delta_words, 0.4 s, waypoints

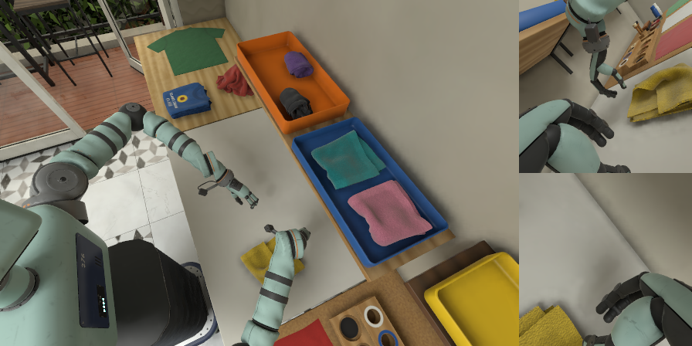R 131 839 218, -14 99 -5, 81 15 57, 26, tips 13 20 104, 18 59 105, 4 58 105. L -38 807 344, 23 96 -18, -89 28 36, 34, tips 13 -16 105, 18 -63 105, 4 -63 106. Base. Camera 1696, 1 86 51, 100 -1 0

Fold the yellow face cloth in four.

R left 45 up 9 away 13 tipnear 8 ccw 25 tipleft 4 open 2t500499500i500501500m500501500 L left 27 down 16 away 14 tipnear 1 tipright 2t500499500i500500500m500500500 B500500500
